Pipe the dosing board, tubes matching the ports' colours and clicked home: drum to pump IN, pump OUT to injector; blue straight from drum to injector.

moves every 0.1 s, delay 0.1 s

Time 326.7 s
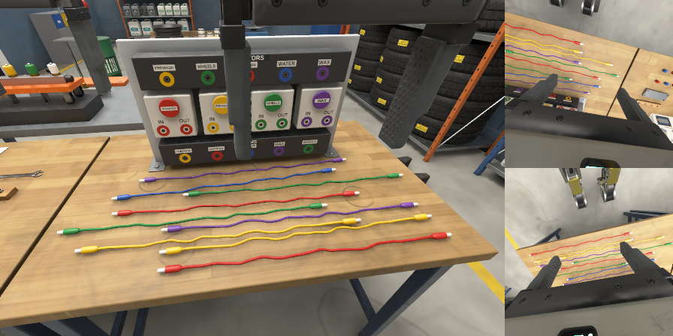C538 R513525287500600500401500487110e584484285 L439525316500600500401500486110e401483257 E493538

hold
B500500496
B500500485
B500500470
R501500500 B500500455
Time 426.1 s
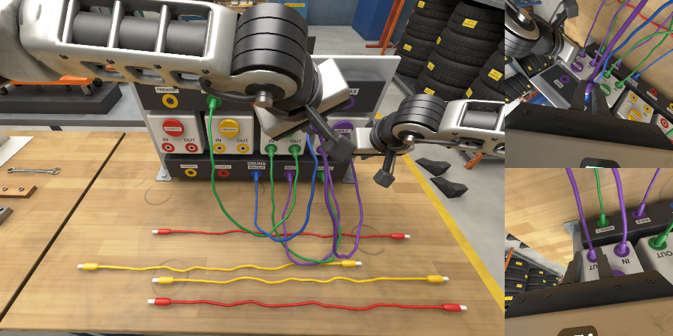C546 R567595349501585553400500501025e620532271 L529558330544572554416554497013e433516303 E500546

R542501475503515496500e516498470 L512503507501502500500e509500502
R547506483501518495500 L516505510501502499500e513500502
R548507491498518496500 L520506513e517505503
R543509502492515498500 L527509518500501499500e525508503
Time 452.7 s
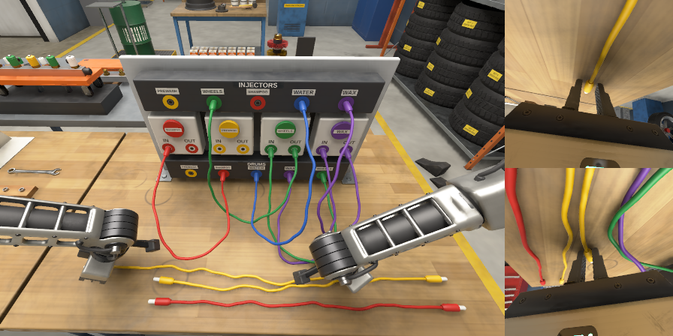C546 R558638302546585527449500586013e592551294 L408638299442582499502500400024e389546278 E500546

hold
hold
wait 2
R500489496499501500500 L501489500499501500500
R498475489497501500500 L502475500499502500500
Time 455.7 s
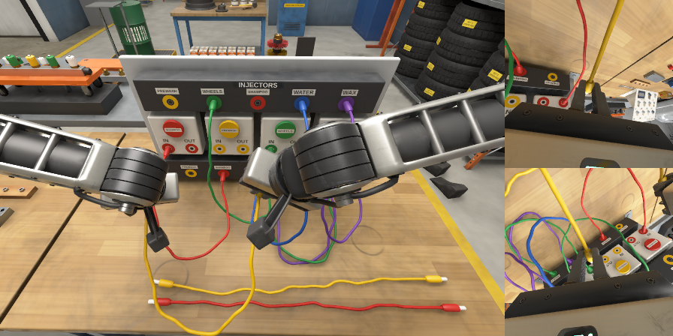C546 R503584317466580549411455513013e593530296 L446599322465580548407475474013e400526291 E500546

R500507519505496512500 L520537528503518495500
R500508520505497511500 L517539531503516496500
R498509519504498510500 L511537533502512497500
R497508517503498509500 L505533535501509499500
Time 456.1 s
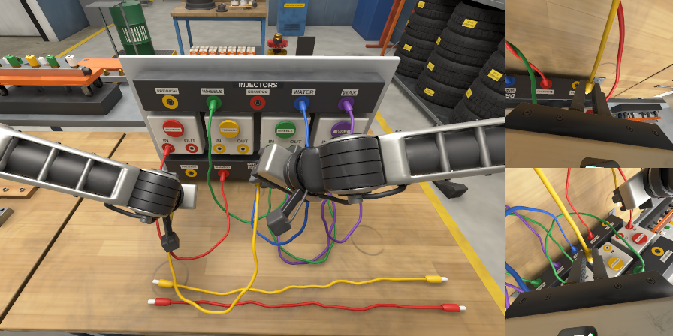C546 R502587325451570553420441504013e601537291 L454615334483580558402481496013e404533294 E500546

R496507516502499507500 L498527536500504500500
R496507515501499505500 L493521535499500502500
R498506513501499504500 L493513532
R500505511501499504500 L496507527500499501500
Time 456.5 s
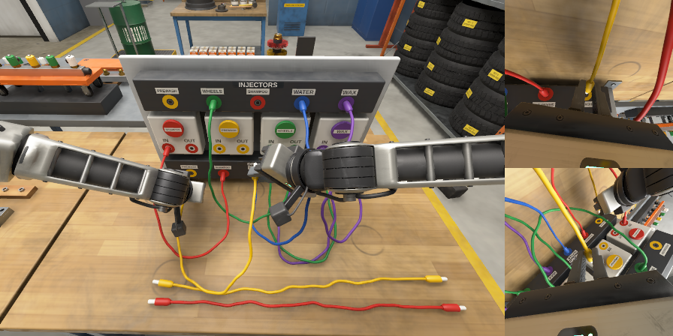C546 R501590332444563553426433501013e602541290 L453626349484580558402480502013e409538297 E500546

R501503507 L499503518
R501501504500500501500 L500501510
hold
hold
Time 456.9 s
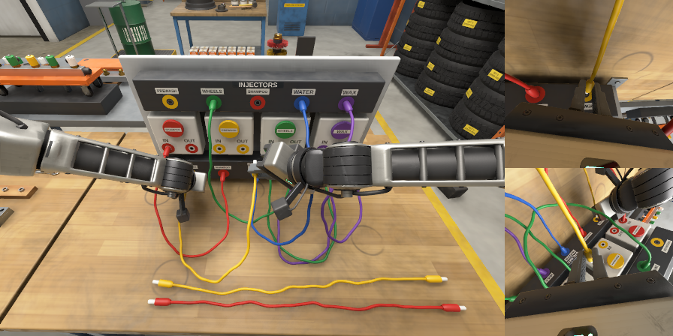C546 R501591334441561553428431500013e602542289 L453627356484580558402479501013e411538298 E500546

L500500500
hold
R500500501
hold
R500500500 L500500501
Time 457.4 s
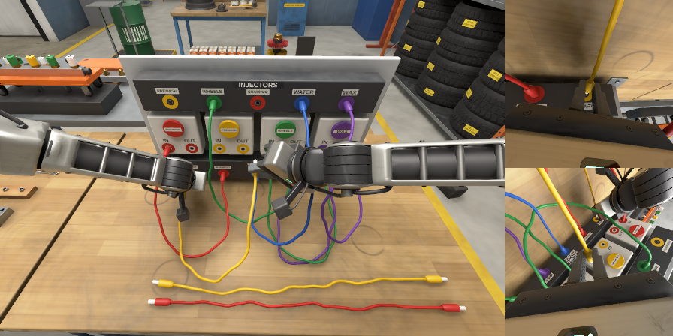C546 R501591335441561553428431500013e602542289 L453627356484580558402479501013e412538298 E500546

L500500504499500501500
L500500506
L500499507
L500499508
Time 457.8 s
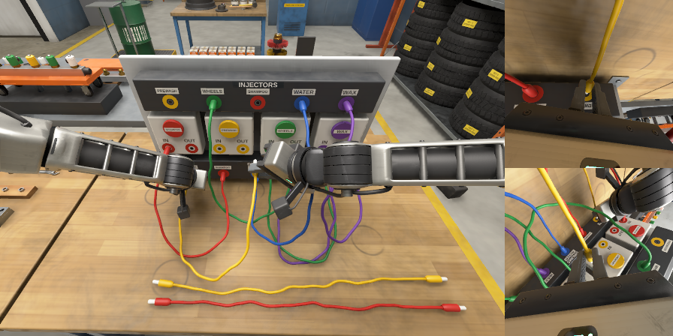C546 R501591335441561553428431500013e602542289 L453627358483580557402479501013e413538298 E500546

L500500510
L499500510
L499499508
hold
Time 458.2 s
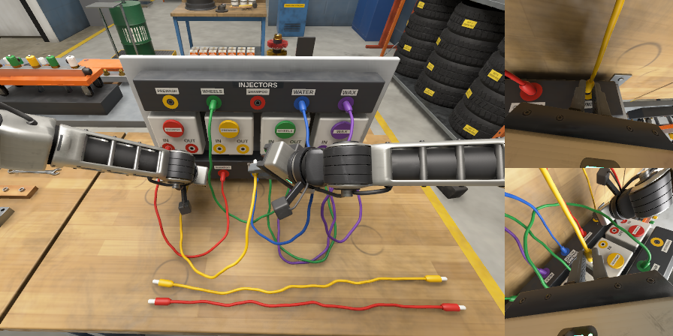C546 R501591335441561553428431500013e602542289 L453627361483581557402479501013e414539299 E500546

L499499504501500500500
hold
L499499508
L499499515502500500500
L499499519503501500500
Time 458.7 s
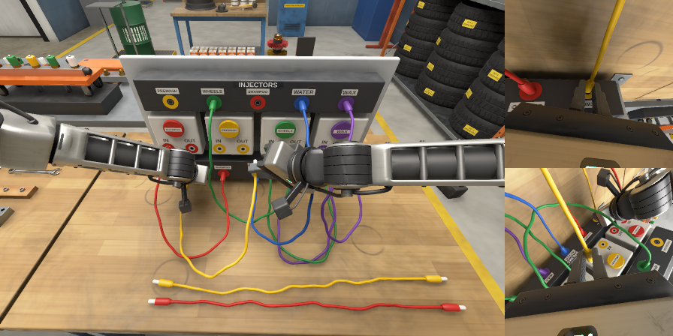C546 R501591335441561553428431500013e602542290 L453627362483581556402479501013e415539300 E500546

L499499521506502500500
L499499520506500500500
L500498521504497500500
L500498522502497500500
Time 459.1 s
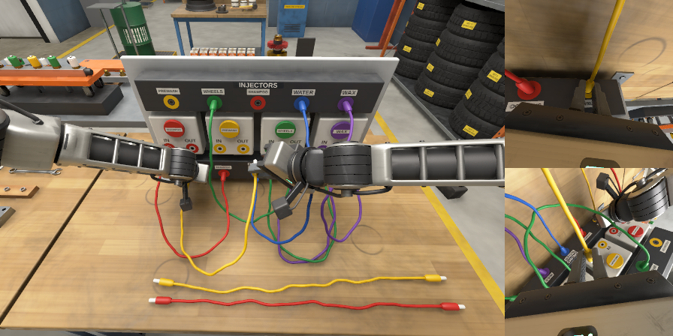C546 R501591335441561553428431500013e602542291 L453627364482581556402478500013e416539301 E500546

L499497523501502499500
L499498516502504499500
L499499503504502499500
L499500497505500500500
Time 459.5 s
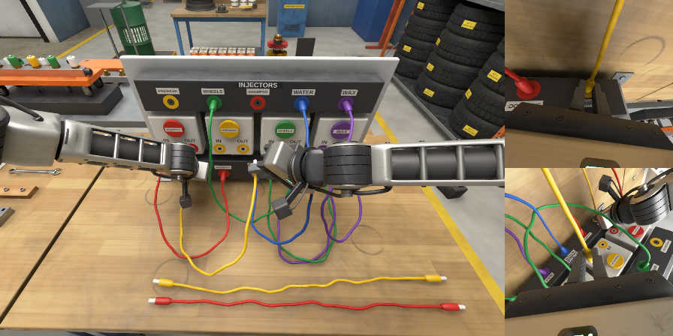C546 R501591335441561553428431500013e602542289 L453627363483582555402479502013e415538299 E500546

L499499496
L500499497
L500499497
hold
L500499497500499500512
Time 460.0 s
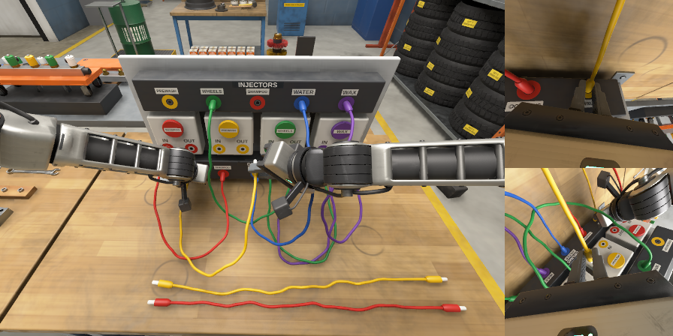C546 R501591334441561553428431500013e602542289 L453627362484580557402479502013e414539299 E500546

hold
hold
L499500499501500500500
L500496494
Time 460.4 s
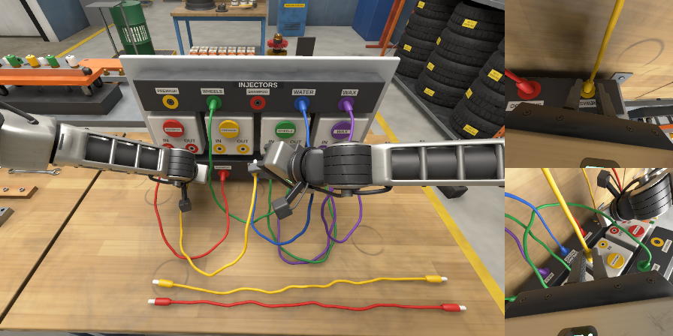C546 R501591335441561553428431500013e602542289 L453627362483580557402479501025e414539299 E500546

R499500500 L501487484500499499500e493488498
R496501500 L499478476500496498500
R493501502500501501500 L493474470500492497500
R489502503 L491472466501488496500
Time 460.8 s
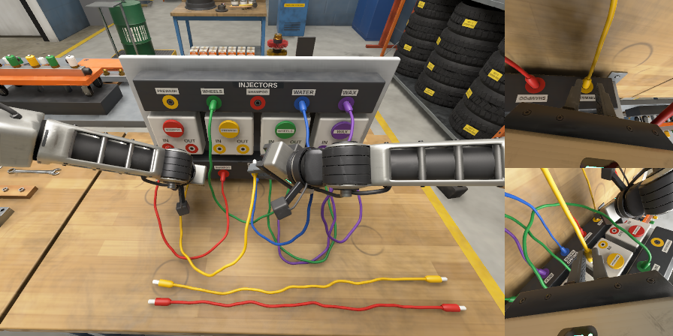C546 R500592335441561553428431500013e600543290 L452620354483580557402481497025e408533296 E500546

R486504504 L492469463501486497500
R484506507 L490468462501485498500
R482508510e481506511 L485468463500484498500
R477510513501500501500e477508512 L478472466498483499500
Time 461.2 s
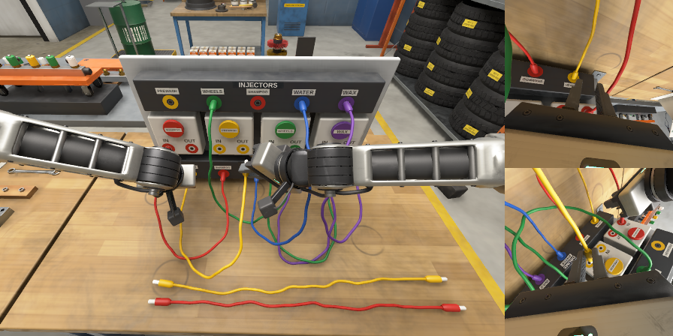C546 R495593337441561554428430501013e596545293 L449609341476580555403485480025e402528293 E500546

R472513517e472510513 L472478470497483499500
R470514521500500501500e469509513 L472487475498485499500
R471514524 L477494481499488500500
R477512525 L485499487499492500500
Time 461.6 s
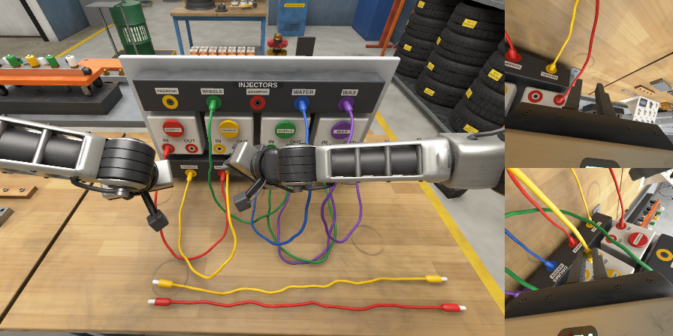C546 R482599345441560554429429500013e581549300 L437599326466582545411486457025e392524284 E500546

R487508525 L491501492499495500500
R494503521 L495501495500497501500
R498500514 L498500497500498501500
R500500507 L500500498
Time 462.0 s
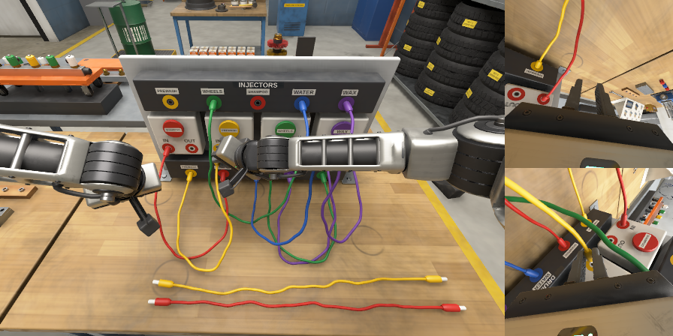C546 R477602354441560554429429500013e575549301 L434599323462582543414486451025e391524283 E500546

hold
hold
hold
R500500503
R501500506
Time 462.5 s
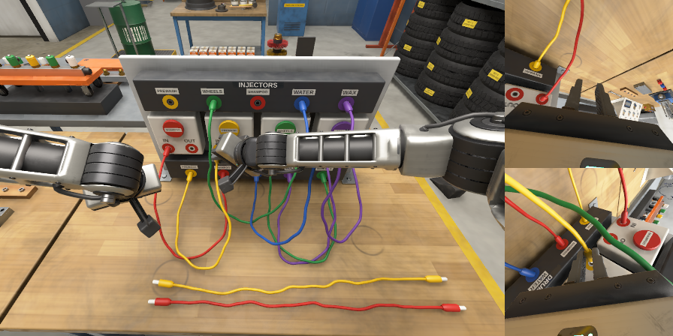C546 R477602356441560554429429500013e574548302 L434599323462582542414485450025e391524283 E500546

R501500507499500501500
R500500507
R500500509500500500500
R500500511
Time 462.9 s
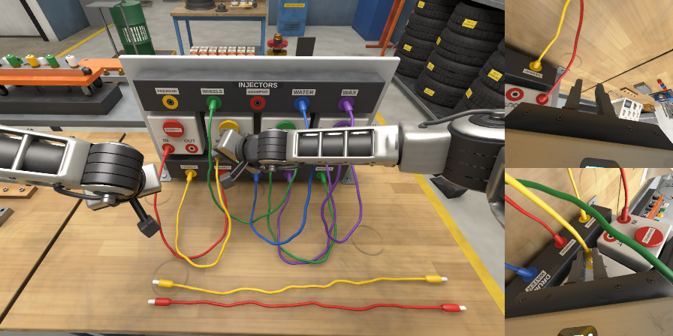C546 R477602359440560553430429501013e573547303 L434599323462582542414485450025e391524283 E500546

R501500511
hold
hold
R501500510498501500500
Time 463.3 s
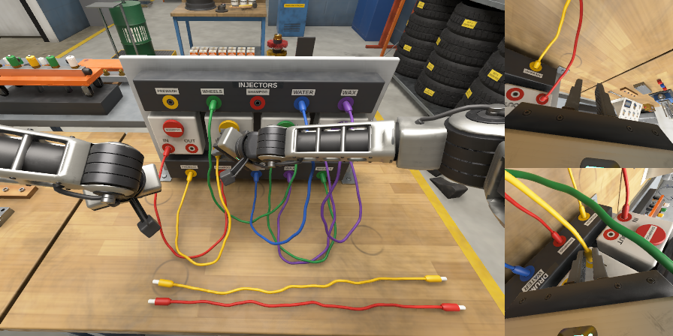C546 R477602360440560553430429501013e572546303 L434599323462582542414485450025e391524283 E500546

R501499515497501500500
R501500517505501500500
R501502518512502500500
R501501518504500500500e494496502
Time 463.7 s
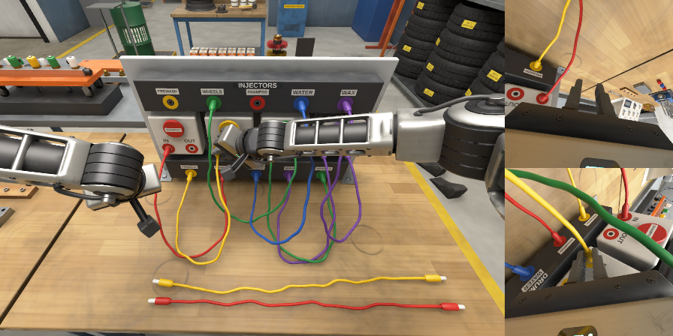C546 R477602362440559553430429499013e572548303 L434599323462582542414486450025e391524284 E500546

R502498518495499499500e484464509 L499501502
R502499521500502499500
R502500523508505500500
R502499525507507501500
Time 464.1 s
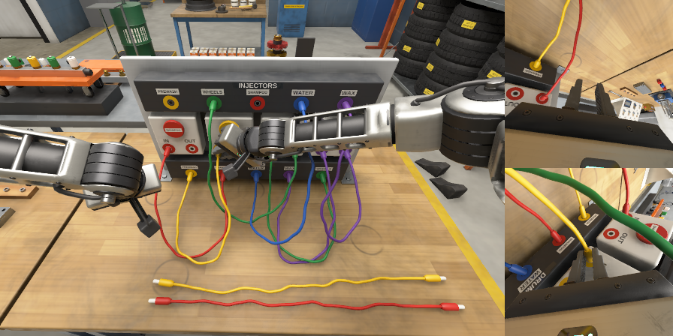C546 R477602363439561550430429500013e570542305 L434599323462582543414486450025e391524284 E500546

R502498526502507500500
R503498527502505499500
R503498525505502500500
R502499515504502500500
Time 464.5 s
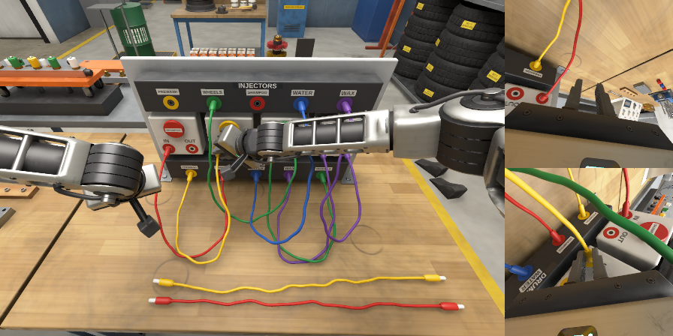C546 R477602363440561551429429501013e569542306 L434599324462582543414486450025e391524284 E500546

R501499504503503500500
R501499502502503500500
hold
hold
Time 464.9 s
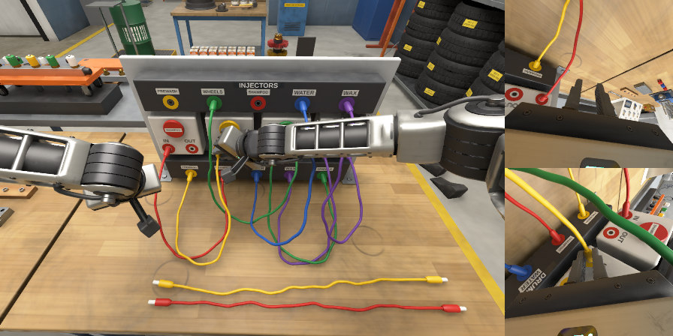C546 R477602361440560552430429501013e571543303 L434599323462582542414485450025e391524283 E500546

hold
R501499502501501500512
hold
hold
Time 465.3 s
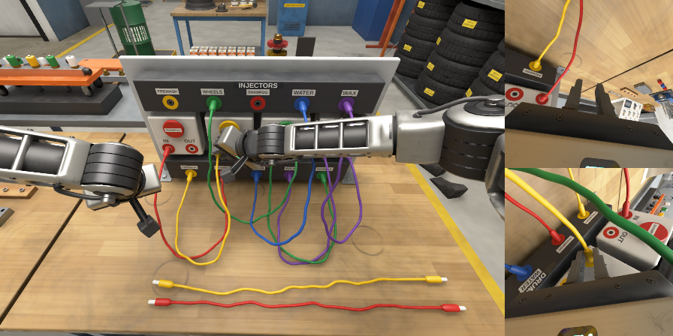C546 R477602362440560553430429501025e571544304 L434599323462582542414485450025e391524283 E500546

hold
R501500499 L500501499500499500500
R504497493 L502503493500495499500
R507493486500499500500 L505505486501490498500
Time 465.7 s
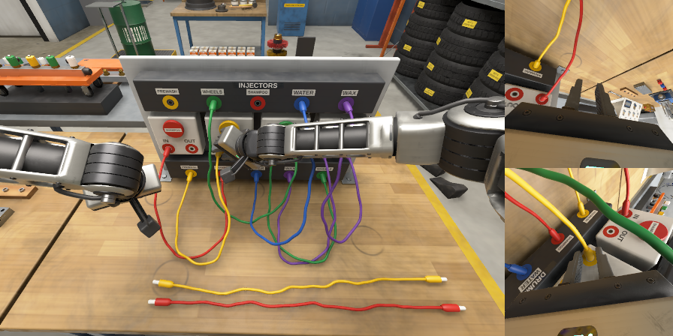C546 R477602361440560553430429501025e572544303 L434599323461582542415486449025e392525283 E500546

R509490482499499500500 L507508480501487498500
R512488482 L507510478502486498500
R519483483500503498500 L506512478502486499500
R527476483500506495500 L506512480501487499500
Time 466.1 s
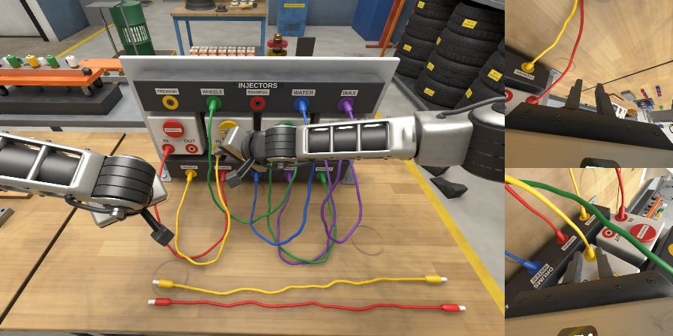C546 R482597354440560553429429501025e581542301 L436603314456583536426489434025e396529287 E500546

R532468484500510494500e524476493 L506510484501490499500
R535464486500513493500e521471493 L505507488501493499500
R537462487500515492500 L503505491501494499500
R538462487500516491500 L503504493500494499500
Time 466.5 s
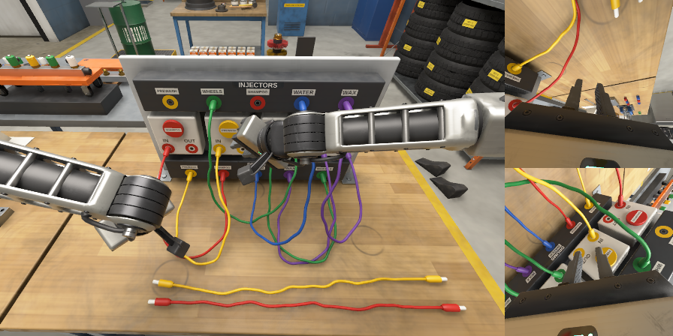C546 R496583348455565561424436513025e590531298 L439607308453583531436491424025e398533290 E500546

R539462486499516491500 L503504494500495499500
R540462487499516491500 L502504495500495500500
R542466486498517491500 L502504494501495500500
R543471485497517491500 L503504494501495499500
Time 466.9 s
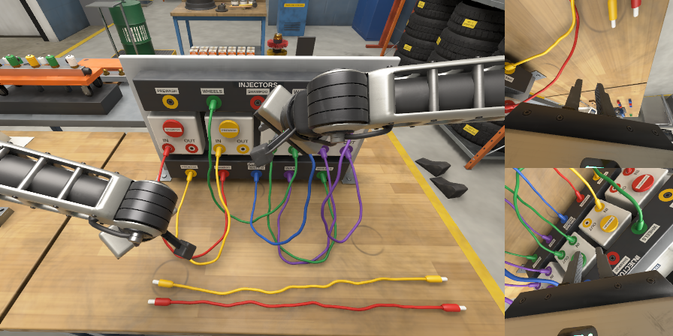C546 R513567342479569569422446531025e596519293 L440608305451583527442492419025e400535291 E500546

R543479484497517491500e509477488 L503503494501496499500
R544485484496518491500 L503503494500495500500e504501504
R545493483495518492500 L503504493500495500500
R545500482494517493500 L503504494500495499500
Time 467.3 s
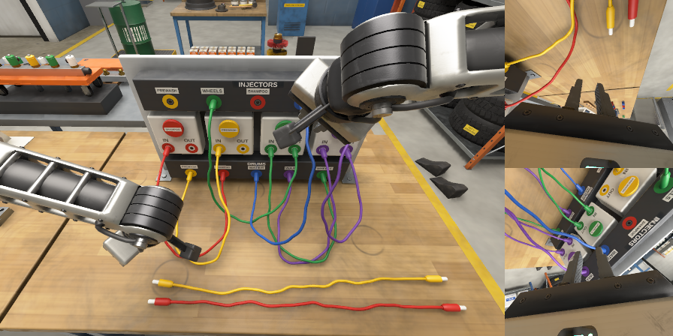C546 R531558335505574568426457552025e601511288 L441610303450583524448493415025e402536292 E500546

R546509481493517493500 L503504493500494499500
R546516480493517493500 L503504493501494500500
R546522479492518494500 L503505493501494500500
R546527479492517495500 L503505493500494499500
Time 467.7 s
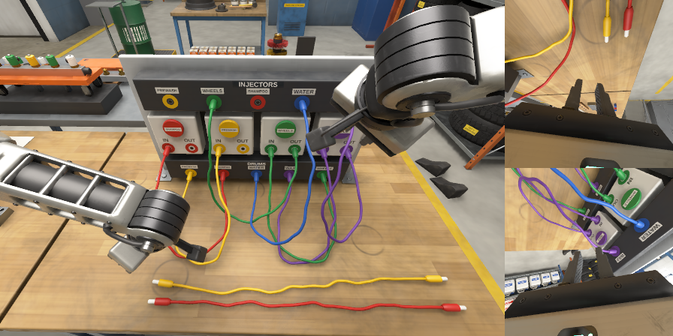C546 R549562328525577558436468570025e606512284 L442611300449583521454494411025e404538293 E500546

R544531479492516496500 L503504493500495499500
R542533478493516497500e519513483 L503504493500495500500
R541535478493516498500 L503504493500495500500
R539535477493515498500 L503505493500495500500
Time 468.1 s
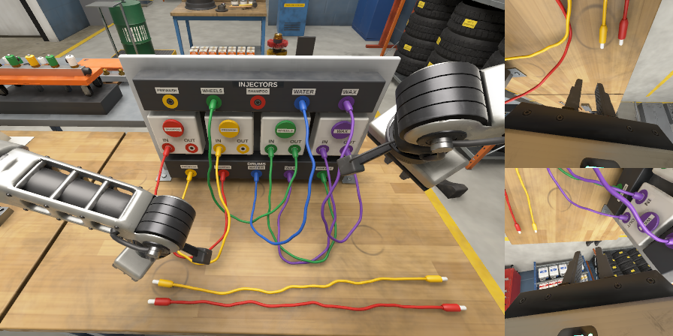C546 R570576317544581539457481588025e615520276 L444613297448584517462495407025e405542294 E500546

R537535475494514499500 L503505492501495499500
R535536474494514499500 L504505492501495499500e507502503
R533537473495513500500 L504505492500495499500e508497505
R531538472496512500500 L504506492500495500500e508499505
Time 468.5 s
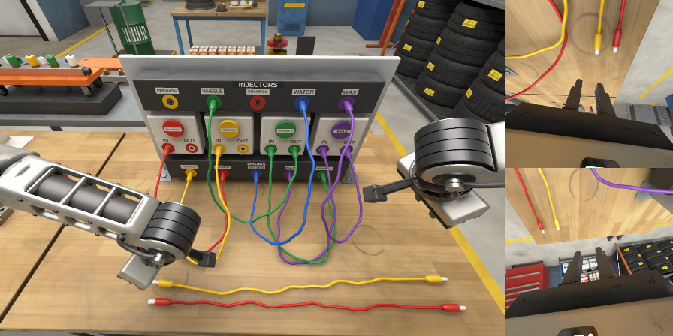C546 R585592307551583521476491597025e622528266 L445616293447584514469496405025e408543295 E500546

R528538470497512500500 L504506491501495500500e506504503
R524538469497511500500 L504507491501495500500
R522539468498510501500 L504508491501495499500
R520539468498509501500 L506509490501494499500
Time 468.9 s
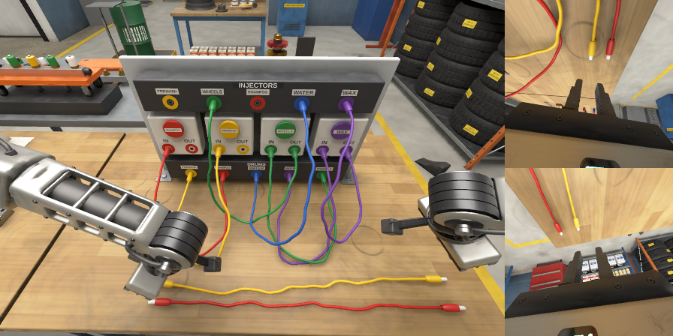C546 R597609294553584508493495600025e626533257 L447619290447584510477497403025e411546296 E500546

R518537470498507501500 L508511487501491499500
R515533473498505500500 L509514485501489499500
R509524481498502500500e502509491 L509514486501489499500
R504514489498500501500 L508511489501490499500
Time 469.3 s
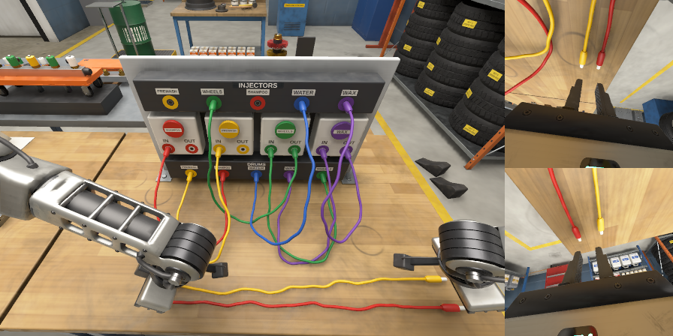C546 R604624282553585501502498600025e627538252 L450624284447585504490499401025e414552296 E500546

R501507495 L506507492501493499500
R500503498499499500500 L503504496501496500500
L501502499
hold
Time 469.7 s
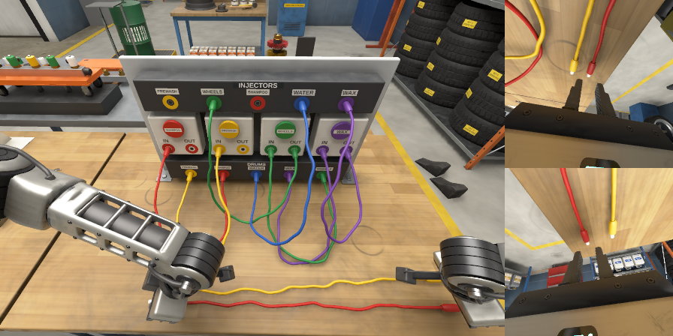C546 R605627279553585499501500600025e627538251 L452627281447585501499501400025e415555296 E500546

hold
R500510500 L499510499
R500519499 L498519499499500500500
R501521498 L498521500
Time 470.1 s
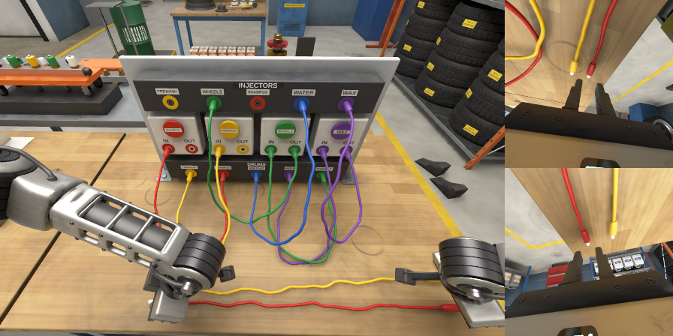C546 R605629279553585499501500600025e627540253 L452629281447585501499500400025e416557295 E500546

R500518499 L499519501
R500516500 L499516500
R500514500 L500513500
R500508500 L500507500
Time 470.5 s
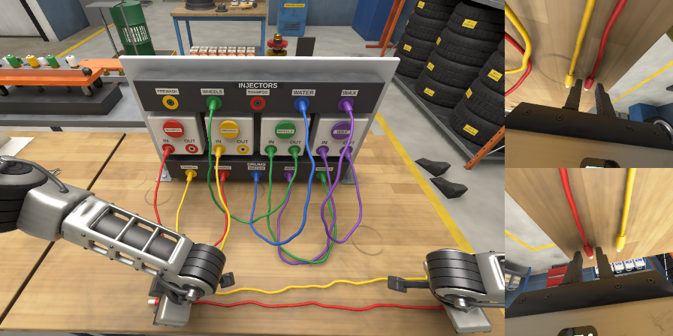C546 R605636279553585499501500600025e625542256 L451636281447585500499500400025e417559294 E500546

hold
hold
R500502500500500501475 L500502499500501499475
hold
